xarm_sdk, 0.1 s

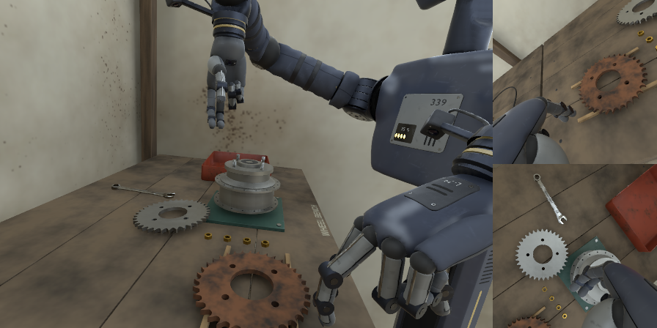R 541 -67 231, 8 64 -77, -9 -76 -64, 61, tips 15 9 124, 23 84 125, 6 85 125, -10 40 66, -21 39 59. L 436 246 72, -2 0 -100, -97 23 2, 96, tips 15 12 123, 24 -105 125, 6 -106 126, -10 -40 66, -22 -39 60. Base. Camera 638 392 246, -32 -92 -23, -95 31 8
right.set_servo_cartesian([540.6, -66.8, 230.6, -140.0, -0.1, -6.7])
right.set_gripper_position(538)
right.move_thumb(15.1, 8.7, 124.3)
right.move_index(23.4, 84.3, 125.3)
right.move_middle(6.3, 84.5, 124.9)
right.move_ring(-9.6, 39.9, 65.6)
right.move_little(-21.2, 38.7, 59.3)
left.set_servo_cartesian([435.6, 245.5, 71.7, 178.9, 0.0, -103.6])
left.set_gripper_position(850)
left.move_thumb(15.3, 11.8, 123.1)
left.move_index(24.0, -104.9, 124.6)
left.move_middle(6.3, -106.1, 125.5)
left.move_ring(-9.9, -40.0, 66.0)
left.move_little(-21.6, -39.4, 59.6)
base.move(0.0, 0.0, 0.0)

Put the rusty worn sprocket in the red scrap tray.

right.set_servo_cartesian([536.1, -54.4, 224.6, -140.1, -0.1, -7.2])
right.set_gripper_position(537)
right.move_thumb(15.0, 8.5, 124.3)
right.move_index(23.6, 83.6, 125.8)
right.move_ring(-9.6, 40.0, 65.5)
right.move_little(-20.8, 38.7, 60.0)
left.set_servo_cartesian([443.4, 244.1, 78.0, 176.9, -2.1, -97.1])
left.set_gripper_position(653)
left.move_thumb(15.3, -4.7, 124.8)
left.move_index(24.0, -90.5, 125.3)
left.move_middle(6.3, -93.9, 125.6)
left.move_ring(-10.0, -40.8, 65.3)
left.move_little(-21.4, -39.4, 59.7)
